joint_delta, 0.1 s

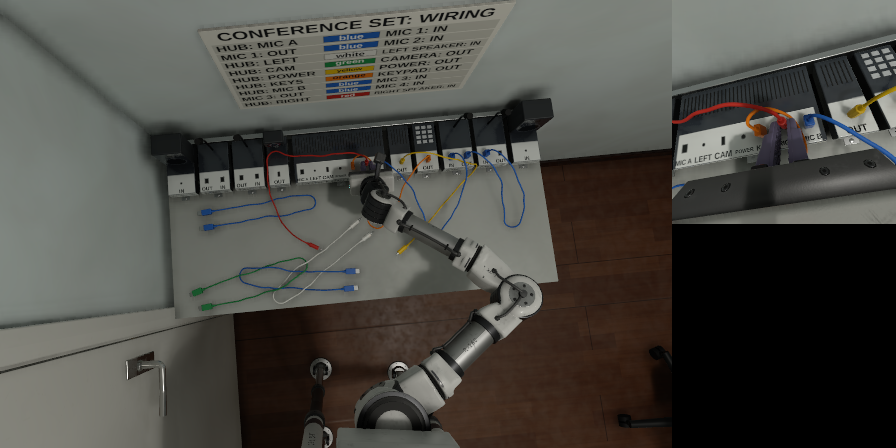R joints 55 85 -104 114 43 -59 67, 819 40 72, 64 9 -76, 13 -99 0, 10. Torso joints 670. Base. Camera 489 109 1319, 13 1 -99, 4 -100 0

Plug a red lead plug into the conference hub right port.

R500494496498492501502490 B500500500
